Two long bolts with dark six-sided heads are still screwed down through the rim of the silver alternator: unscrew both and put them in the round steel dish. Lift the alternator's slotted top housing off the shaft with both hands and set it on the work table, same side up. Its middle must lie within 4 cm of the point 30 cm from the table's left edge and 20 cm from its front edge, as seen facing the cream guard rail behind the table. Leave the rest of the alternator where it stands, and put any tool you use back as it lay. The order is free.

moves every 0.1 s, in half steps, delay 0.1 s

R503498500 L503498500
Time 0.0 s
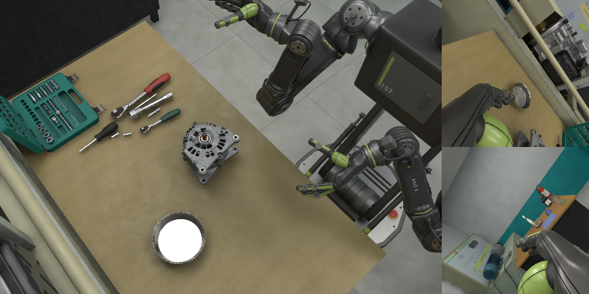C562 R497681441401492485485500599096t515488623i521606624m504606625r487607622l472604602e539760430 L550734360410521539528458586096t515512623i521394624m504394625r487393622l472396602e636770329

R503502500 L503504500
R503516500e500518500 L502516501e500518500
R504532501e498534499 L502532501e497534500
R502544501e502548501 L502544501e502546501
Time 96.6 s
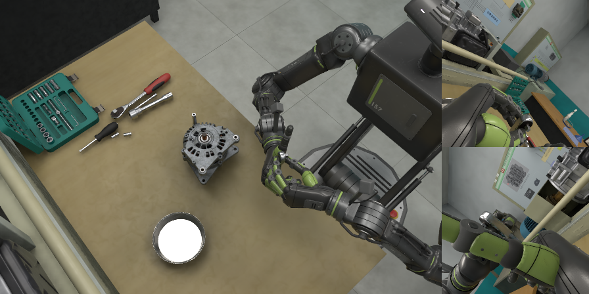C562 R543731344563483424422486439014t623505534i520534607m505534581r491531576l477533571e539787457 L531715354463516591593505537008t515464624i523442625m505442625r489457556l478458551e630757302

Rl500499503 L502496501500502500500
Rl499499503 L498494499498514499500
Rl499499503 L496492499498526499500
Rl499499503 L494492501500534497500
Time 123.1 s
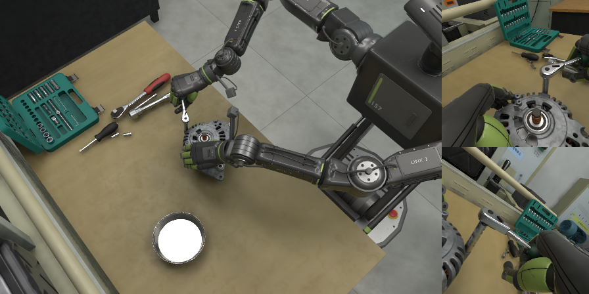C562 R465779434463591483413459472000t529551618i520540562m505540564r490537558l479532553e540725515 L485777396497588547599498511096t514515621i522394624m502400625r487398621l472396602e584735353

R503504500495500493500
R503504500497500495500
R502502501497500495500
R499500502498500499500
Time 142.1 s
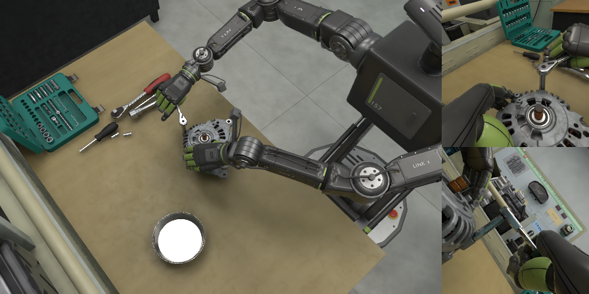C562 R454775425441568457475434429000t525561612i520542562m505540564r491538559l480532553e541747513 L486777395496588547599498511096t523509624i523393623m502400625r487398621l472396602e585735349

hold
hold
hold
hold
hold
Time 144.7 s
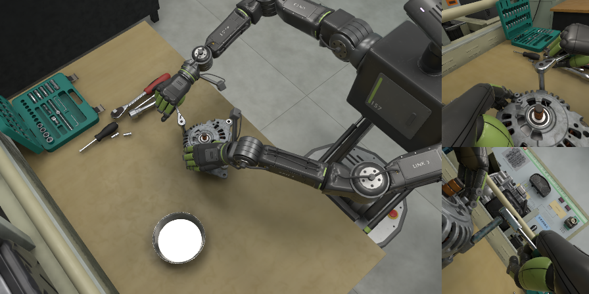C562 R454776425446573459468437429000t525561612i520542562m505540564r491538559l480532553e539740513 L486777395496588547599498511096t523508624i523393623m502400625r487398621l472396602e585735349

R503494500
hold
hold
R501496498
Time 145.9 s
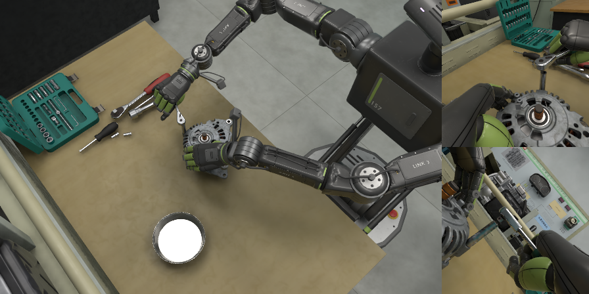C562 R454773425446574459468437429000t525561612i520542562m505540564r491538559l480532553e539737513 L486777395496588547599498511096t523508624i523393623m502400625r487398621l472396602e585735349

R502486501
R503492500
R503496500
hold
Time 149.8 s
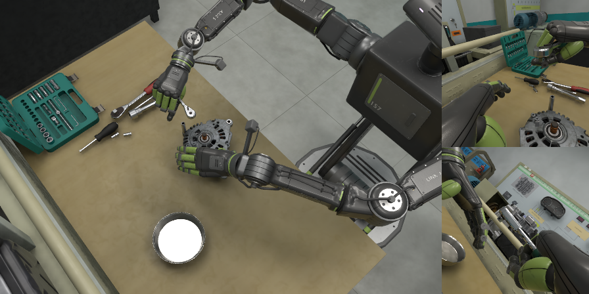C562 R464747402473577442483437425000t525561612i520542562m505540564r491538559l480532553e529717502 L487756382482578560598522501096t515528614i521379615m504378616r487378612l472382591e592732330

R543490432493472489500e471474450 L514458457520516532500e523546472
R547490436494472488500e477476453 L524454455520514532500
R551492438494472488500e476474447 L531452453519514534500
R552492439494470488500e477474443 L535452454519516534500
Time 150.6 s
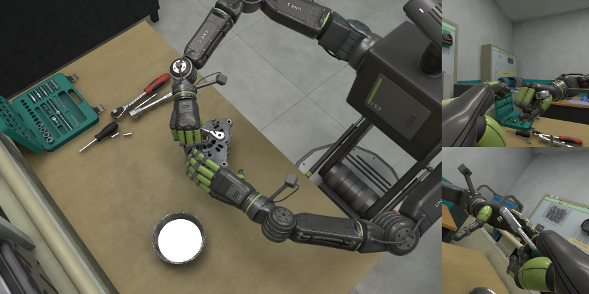C562 R485745374514572432503431427000t525561612i520542562m505540564r491538559l480532553e519706477 L497737364467545583575565494096t515528614i521379615m504378616r487378612l472382591e603752321

R556492453494470488500e488488433 L560460451516514528500
R557492459494470488500e488500441 L562462453516514528500
R558492464494470488500e489510447 L562462455517514527500
R558492467496470486500 L564460454517514527500
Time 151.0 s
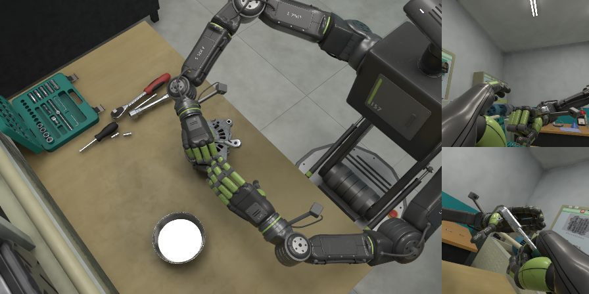C562 R498744364536567435512428432000t525561612i520542562m505540564r491538559l480532553e517705465 L509728353468528590559581496096t515528614i521379615m504378616r487378612l472382591e608758319

R558494467496468486500 L559464456515514525500
R558492467494468488500e497498428 L537476474510510516500
R554494469496472489500e504488423 L514492493503504505500
R535494479497482495500e506490448
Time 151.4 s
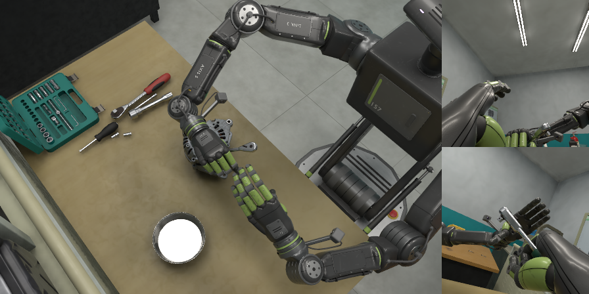C562 R510743357556560443520423439000t525561612i520542562m505540564r491538559l480532553e517704451 L519722346471515595546589500096t515528614i521379615m504378616r487378612l472382591e610760319

R515496494
hold
L503498503
hold
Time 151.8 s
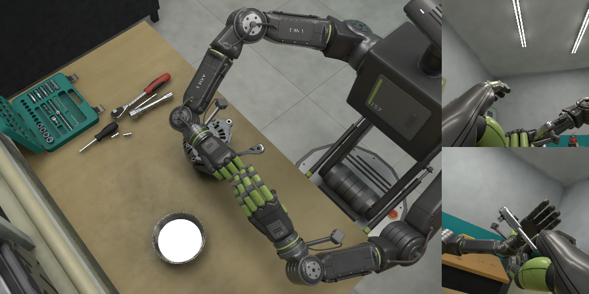C562 R513742356560558445522422441000t525561612i520542562m505540564r491538559l480532553e517704449 L519722346472515595546589499096t515528614i521379615m504378616r487378612l472382591e609761319

hold
R503498497
R501500498
R503500500
hold
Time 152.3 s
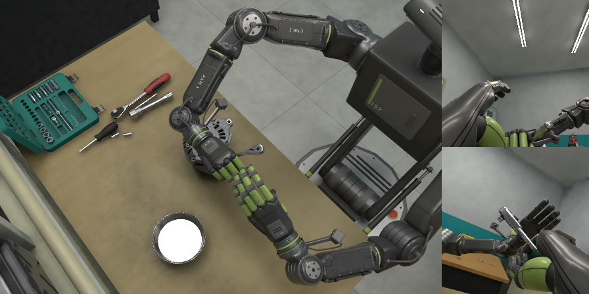C562 R513743355560558445522422441000t525561612i520542562m505540564r491538559l480532553e517704449 L519722346472516595546589499096t515528614i521379615m504378616r487378612l472382591e609761319

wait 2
Li499501500m500501500
Lt500497503i498504503m499515503r500509503l500502502
Lt503492506i496509507m500555494r500543504l500518511
Lt500487508i495513508m501569473r502574480l505558510
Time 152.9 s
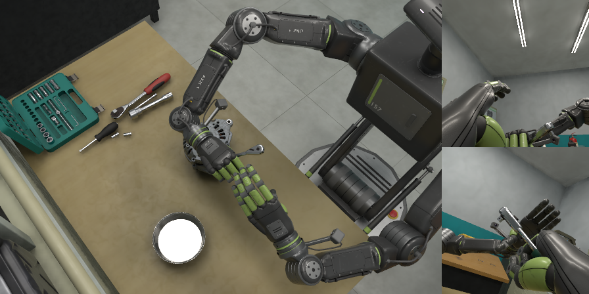C562 R513743355560558445522422441000t525561612i520542562m505540564r491538559l480532553e517704449 L519722346472516595546589499096t515526615i520381617m504389618r487385614l472383593e609760319

Lt502488506i496512506m502554460r503566455l507574482
Lr504533455l507555456
Lt499496501r502507478l504522461
Lm501502493r500501494l501501483
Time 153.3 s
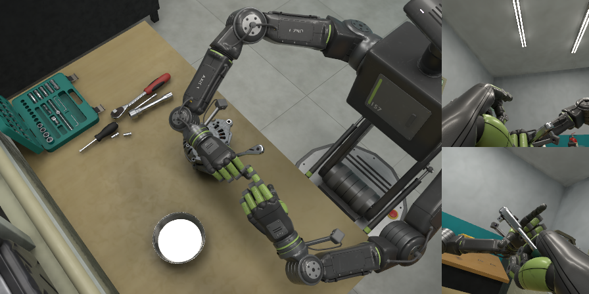C562 R513743355560558445522422441000t525561612i520542562m505540564r491538559l480532553e517704449 L519722346472516595546589499074t517513623i515394624m505455580r490459572l478462570e609761319

Lr500502496l501501497
Lr500500496l501500497
Lm500501499r500500498l500500498
Lr500500498
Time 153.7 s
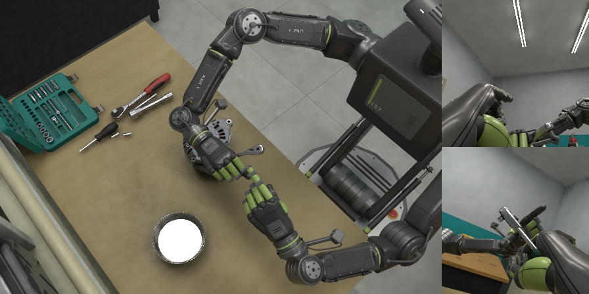C562 R513743355560558445522422441000t525561612i520542562m505540564r491538559l480532553e517704449 L519722346472516595546589499072t515512623i515394624m506456575r490460567l479462561e609761319

Lr500500499
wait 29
L501500511503498500500t500483502i500510502
L499502520506496499500t500482502i500511502
L498502524506496499500t500485501i500513501
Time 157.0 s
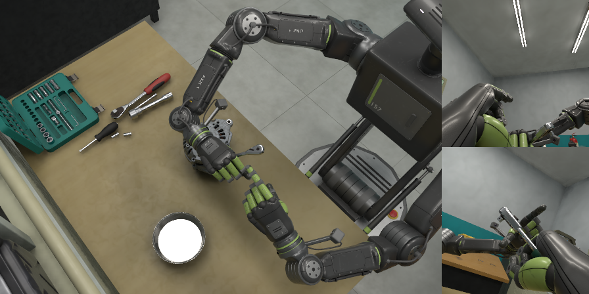C562 R513743355560558445522422441000t525561612i520542562m505540564r491538559l480532553e517704449 L519722348471514595547588501060t515503624i515401625m506457575r490460566l478461560e610763320

L499502523506496499500t500489500i500511500
L499504523506496499500t500487500i500510500
L499504523506496499500t500486500i500510500
L498502524504496501500t500489500i500510500
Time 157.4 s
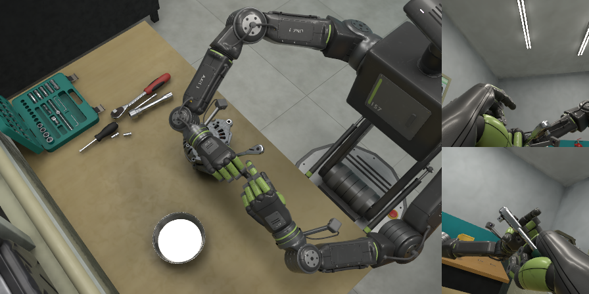C562 R513743355560558445522422441000t525561612i520542562m505540564r491538559l480532553e517704449 L517723353468511594547588506036t515486625i515415626m506457575r490460566l478461560e611767322

L500502526504496501500t500491500i500511500
L498502524506496499500t500492500i500512500
L499504523506496499500t500493500i500512500
L499504523506496499500t500496499i500507499m500500499l500499499
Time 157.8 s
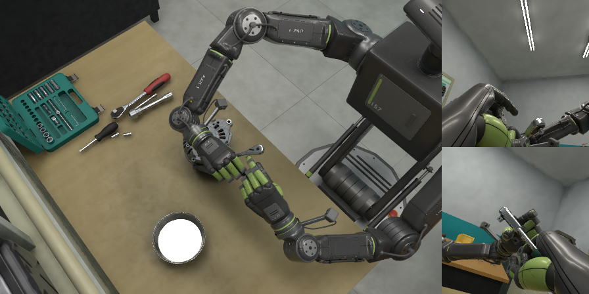C562 R513743355560558445522422441000t525561612i520542562m505540564r491538559l480532553e517704449 L516724358465507594547587511017t515475625i515429626m506457574r490460566l478461560e611771325

L498504524506496499500t500497500i500505500m500499500e502512510
L498502524506496499500t500494498i500507498m500500499r500500499
L498502522506496499500t500499500i500501500m500500501r499500500
L501500514r499500500
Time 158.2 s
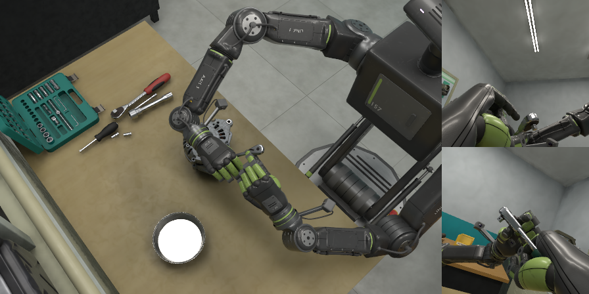C562 R513743355560558445522422441000t525561612i520542562m505540564r491538559l480532553e517704449 L515725363463504593547587516007t515469624i516438625m506456574r490460566l478461559e612774328

Lr500500501
hold
hold
hold
L501500498
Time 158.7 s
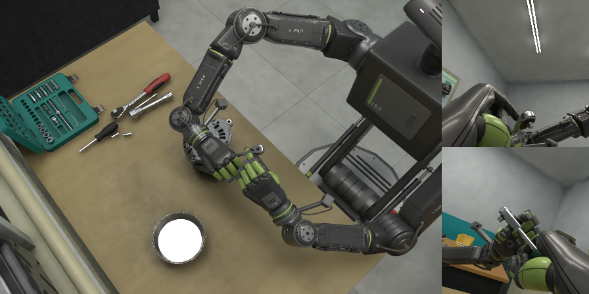C562 R513743355560558445522422441000t525561612i520542562m505540564r491538559l480532553e517704449 L515725364462503592547587517010t515470624i516436625m506457575r490460566l478460559e612774328

L498500499
L498500499
hold
hold
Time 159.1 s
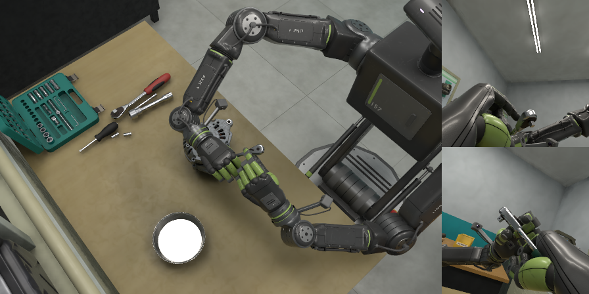C562 R513743355560558445522422441000t525561612i520542562m505540564r491538559l480532553e517704449 L514726364462503592547587517010t515470624i516436625m506457575r490460566l478460559e611774329

hold
Lt500495500i500505500
hold
Lt500495500i500505500
Lt500496500i501505500
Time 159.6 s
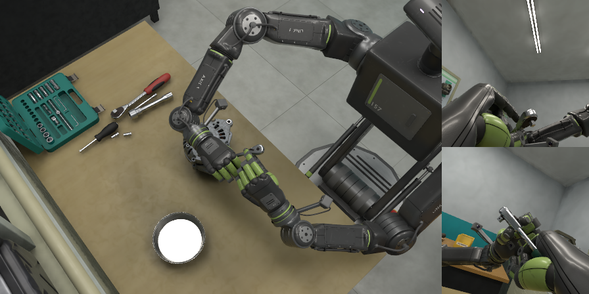C562 R513743355560558445522422441000t525561612i520542562m505540564r491538559l480532553e517704449 L514726364462503592547587517003t515466624i516440626m506457575r490460566l478460559e611774329

Lt500501500i500504500
Lt500494498i501507498m500500499r500500499
Lt501486495i502514494m500500497r500500497l501500498
R503496500 Lt502479492i503518492
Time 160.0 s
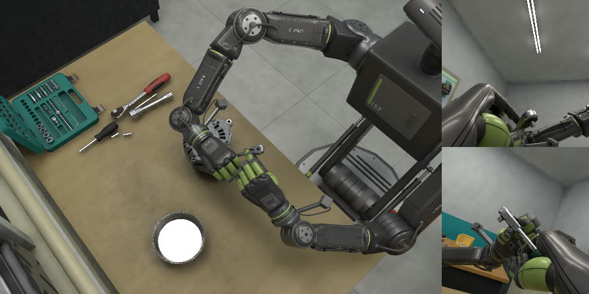C562 R513743355560558445522422441000t525561612i520542562m505540564r491538559l480532553e517704449 L514726364462503592547587517001t515465624i516442625m506456574r490460565l478460559e611774329

Lt502481493m500500497r500500497l501499497
Lt502481493i503518493m500500497r500500497
Lm500500497r500500497l500500498
Lm500500497r500500497l500500498
hold
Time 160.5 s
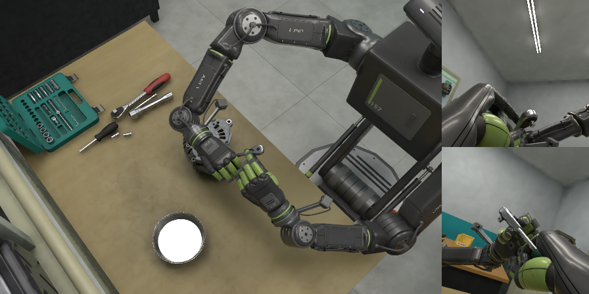C562 R513743355560558445522422441000t525561612i520542562m505540564r491538559l480532553e517704449 L514726364462503592547587517000t515464624i516443625m506456569r490460561l479460555e611774329

Rt495477512i500498504m501500508r499500508l501500508 Lm500500497r500499497l500499498
Rt496470512i501499505
Rt496469510i501499506m500500507r500499507l501500508 Lm500500497r500499497l500499498
Rt494471504i501500507m500499505r500498504l501499505
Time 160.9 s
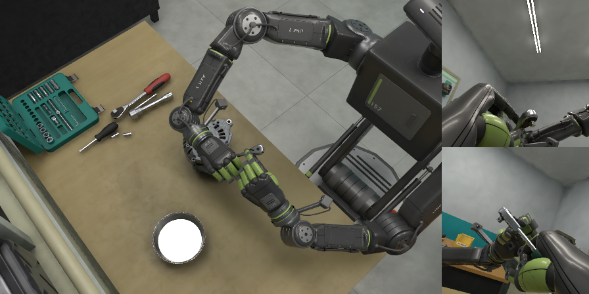C562 R513743355560558445522422441000t522539623i521540566m506540571r490538566l480532560e517704449 L514726364462503592547587517000t515464624i516443625m506456566r490459558l478459553e611774329

Rt494477501i500499505m500498504r500498503l501498503 Lm500500497r500499498l500499498
Rt495483499i499497502m500498504r500498504l501498503
Rt498494499i499496501m500498504r500498504l501498503
Ri499496501m500498504r500498504l501498503 Lm500499499r499498500
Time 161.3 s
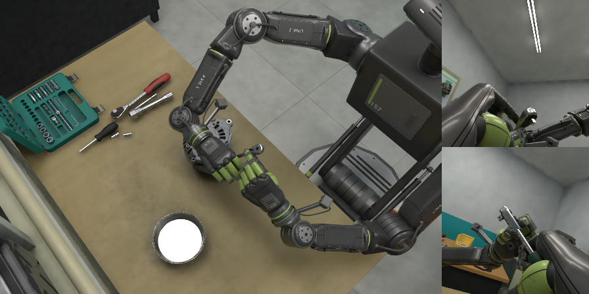C562 R513743355560558445522422441010t516513625i521538572m506537576r490535571l481529565e517704449 L514726364462503592547586517000t516464624i516443625m507456563r490458556l478458551e611774329

Rt500502500i499497502m500498504r500498504l502499503
Ri499498503m500498504r501498504l502499503
Ri500498504m500498504r501498504l502499503
Ri500498504m500498504r500498504l501499503
Ri500498504m500499504r500498504
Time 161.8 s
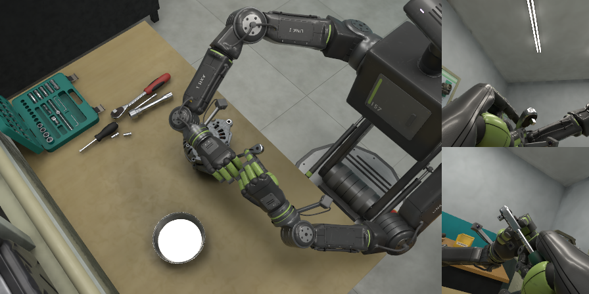C562 R513743355560559445522422441004t516514625i520533578m506533584r491532579l482526571e517704449 L514726364462503592547586517001t516464624i516443625m507455563r490457556l478458551e611774329

Ri500498504r500499504 L511492499
Ri500499504r500499503 L524484499
Ri500499504 L534478499
Ri500499504 L537476502
Ri500499504 L536476501
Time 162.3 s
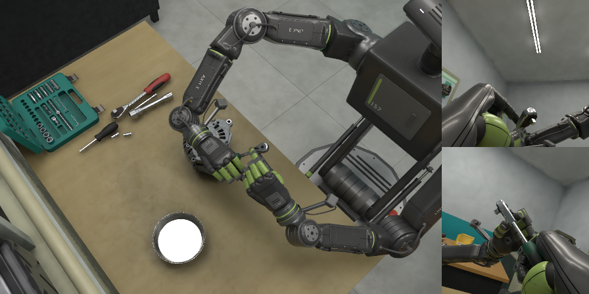C562 R513743355560559445522422441003t516514625i519531583m506533586r491530583l482526572e517704449 L519723364462503592547586517001t516464624i516443625m507455563r490457556l478458551e615775325

Ri500499504 L536476501
Ri500500504l500501500 L536476501
Rt501502500i500500505l500503500 L536476501
Rt503503500i500501505l499504501 L536476501
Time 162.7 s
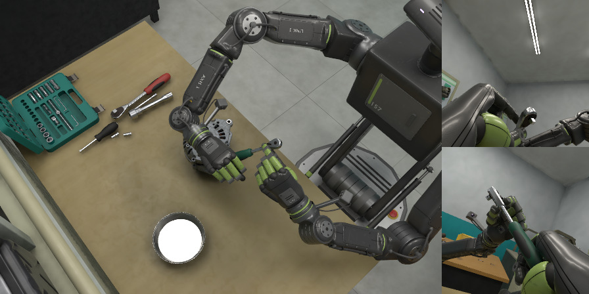C562 R513743355560558445522422441002t516514625i519530588m506533586r491530583l482527571e517704449 L526718364462503592547586517001t516464624i516442625m507455563r490457556l478458551e620775322

Rt503504500 L535476498
Rl499502501 L534476499
Rt502502500l500502500 L536476501e522492476
L528482500
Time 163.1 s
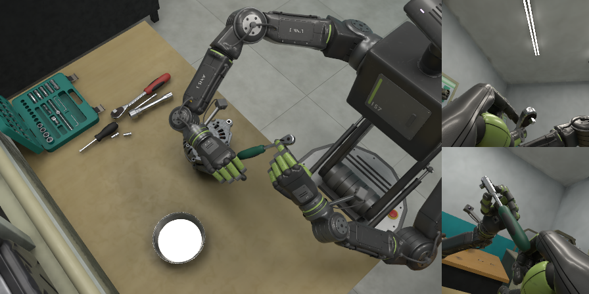C562 R513743355560558445522422441000t519518625i519531593m506533586r491530583l481531572e517704449 L533713364462503592547586517001t516464624i516442625m507455563r490457556l478458551e624774317

Rl500501500 L516490500
R503498500 Lt500481493i504519492
hold
hold
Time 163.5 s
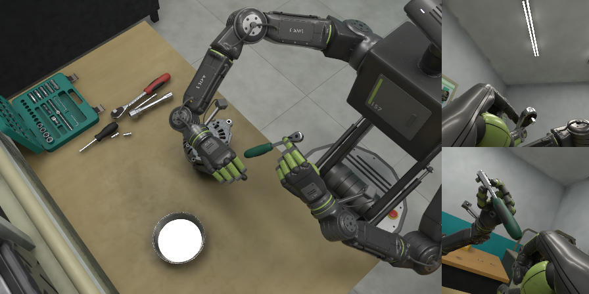C562 R513743355560559445522422441000t520519625i519531593m506533586r491530583l481532572e517704449 L535712364462503592547586517000t517464624i519442626m507455563r490457556l478458551e625774316

L528498469508486496500
L551502438518472494500
L544516433522464492500
L519530446526462490500
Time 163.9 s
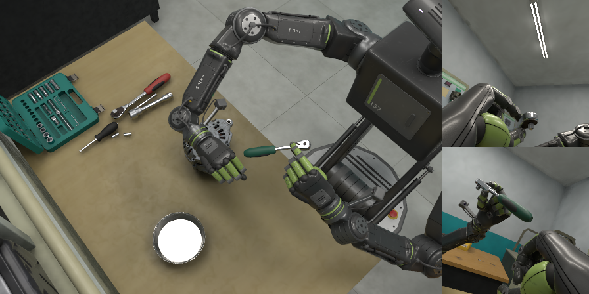C562 R513743355560559445522422441000t520519625i519531593m506533586r491530583l481532572e517704449 L541712355450497586547583530000t515463624i522443626m507455563r490457556l478458551e638778313

L501540454527460489500t503482493i498519491
L493544458527458489500
L493542458526458490500t505482493
L494542457526460490500e525522517
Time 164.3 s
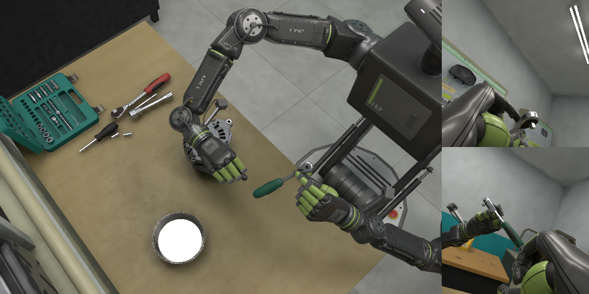C562 R513743355560559445522422441000t520519625i519531593m506533586r491530583l481532572e517704449 L540721344425487565540570559000t515464624i517442625m507455563r490457556l478458551e649784315

L494542457527460489500e514522521
L493542458527460489500e503526528
L490542458527458489500e492528535
L489540460526458490500e481530542
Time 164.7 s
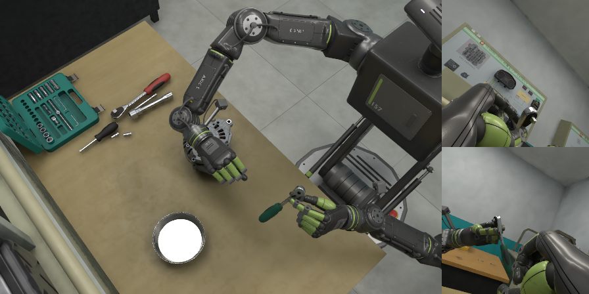C562 R513743355560559445522422441000t520519625i519531593m506533586r491530583l481532572e517704448 L538731333409484537524554581001t518464624i517443625m507455563r490457556l478458551e650789320

L489540463524458489500e472530550
L488540467526458487500t501481493i503518492e462530559
L484540479527458489500e449530569
L479542491527458489500e439518562
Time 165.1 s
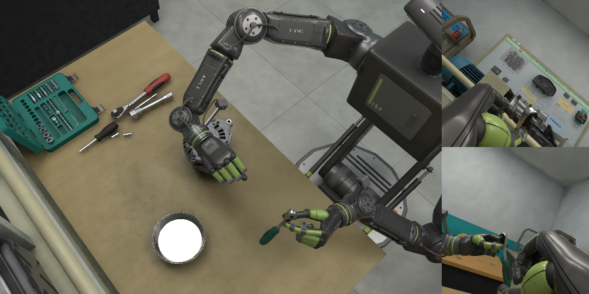C562 R513743355560559445522422441000t520519625i519531593m506533586r491530583l481532572e517704448 L534740324401489505500536593000t517464624i517443625m507455563r490457556l478458551e643796333

L476542501527458489500e434502547
L475540505526460490500e427490539
L475540505526460490500e424490552
L475538505524462489500e427486551
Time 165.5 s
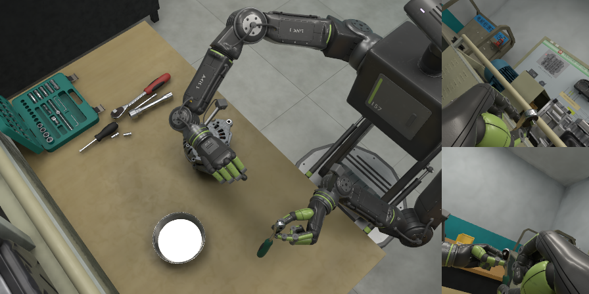C562 R513743355560559445522422441000t520519625i519531593m506533586r491530583l481532572e517705448 L529751323404499473473518595000t516464624i518442625m507455563r490457556l478458551e628795343

L485522506516476493500e452486530
hold
hold
L504498498500500500500
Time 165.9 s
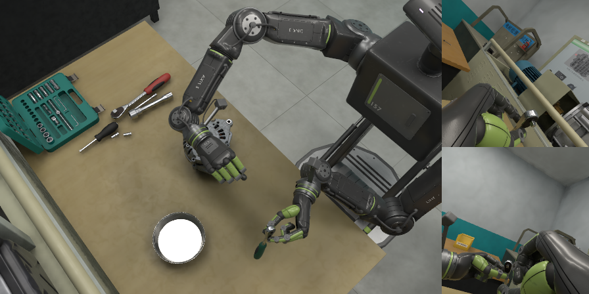C562 R513743355560558445522422441000t520519625i519531593m506533586r491530583l481532572e517704448 L526755324409506460460511591000t516464624i518442625m507455563r490457556l478458551e623794347

hold
R502496501
R497494503502502501500
R493492505500504503500e504488501
